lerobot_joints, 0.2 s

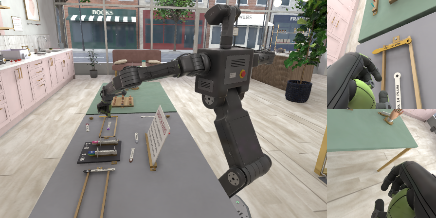R joints 88 88 -79 119 81 -63 22, 431 -368 268, 1 0 -100, 98 20 1, 8, tips 18 30 107, 18 63 108, 6 43 74, -10 41 66, -21 39 60. L joints 61 74 -85 79 87 -29 0, 504 492 52, -1 0 -100, -100 9 1, 9, tips 17 -29 106, 18 -63 107, 6 -43 74, -10 -40 66, -21 -39 59. Torso joints 460. Base. Camera -761 1012 561, 75 -58 -32, -60 -80 2
{"right_j1.pos": 87.6, "right_j2.pos": 88.2, "right_j3.pos": -78.6, "right_j4.pos": 118.9, "right_j5.pos": 81.0, "right_j6.pos": -62.6, "right_j7.pos": 21.8, "right_grip.pos": 9, "right_thumb_x.pos": 17.6, "right_thumb_y.pos": 30.1, "right_thumb_z.pos": 106.9, "right_index_x.pos": 18.0, "right_index_y.pos": 63.4, "right_index_z.pos": 108.0, "right_middle_x.pos": 6.0, "right_middle_y.pos": 43.3, "right_middle_z.pos": 74.1, "right_ring_x.pos": -9.6, "right_ring_y.pos": 40.6, "right_ring_z.pos": 65.7, "right_little_x.pos": -21.1, "right_little_y.pos": 38.7, "right_little_z.pos": 59.8, "left_j1.pos": 61.4, "left_j2.pos": 74.2, "left_j3.pos": -85.3, "left_j4.pos": 78.9, "left_j5.pos": 86.5, "left_j6.pos": -29.5, "left_j7.pos": 0.2, "left_grip.pos": 10, "left_thumb_x.pos": 17.4, "left_thumb_y.pos": -28.9, "left_thumb_z.pos": 106.1, "left_index_x.pos": 18.1, "left_index_y.pos": -63.4, "left_index_z.pos": 107.2, "left_middle_x.pos": 6.5, "left_middle_y.pos": -43.2, "left_middle_z.pos": 73.9, "left_ring_x.pos": -10.1, "left_ring_y.pos": -40.2, "left_ring_z.pos": 65.8, "left_little_x.pos": -21.5, "left_little_y.pos": -38.9, "left_little_z.pos": 59.4, "t1.pos": 459.8, "forward.pos": 0.0, "left.pos": 0.0, "turn_left.pos": 0.0}

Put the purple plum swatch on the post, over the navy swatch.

{"right_j1.pos": 87.6, "right_j2.pos": 88.3, "right_j3.pos": -78.6, "right_j4.pos": 118.9, "right_j5.pos": 81.0, "right_j6.pos": -62.6, "right_j7.pos": 21.8, "right_grip.pos": 8, "right_thumb_x.pos": 17.7, "right_thumb_y.pos": 29.2, "right_thumb_z.pos": 106.8, "right_index_x.pos": 18.0, "right_index_y.pos": 63.2, "right_index_z.pos": 107.9, "right_middle_x.pos": 5.7, "right_middle_y.pos": 43.5, "right_middle_z.pos": 73.8, "right_ring_x.pos": -9.7, "right_ring_y.pos": 40.6, "right_ring_z.pos": 65.4, "right_little_x.pos": -20.5, "right_little_y.pos": 38.8, "right_little_z.pos": 59.1, "left_j1.pos": 61.9, "left_j2.pos": 71.9, "left_j3.pos": -86.3, "left_j4.pos": 81.1, "left_j5.pos": 63.7, "left_j6.pos": -32.3, "left_j7.pos": 32.4, "left_grip.pos": 11, "left_thumb_x.pos": 17.4, "left_thumb_y.pos": -29.9, "left_thumb_z.pos": 106.1, "left_index_x.pos": 17.8, "left_index_y.pos": -63.3, "left_index_z.pos": 107.8, "left_middle_x.pos": 6.5, "left_middle_y.pos": -44.2, "left_middle_z.pos": 74.1, "left_ring_x.pos": -10.1, "left_ring_y.pos": -40.2, "left_ring_z.pos": 67.0, "left_little_x.pos": -21.2, "left_little_y.pos": -38.9, "left_little_z.pos": 59.4, "t1.pos": 459.8, "forward.pos": -0.1, "left.pos": 0.1, "turn_left.pos": 0.0}
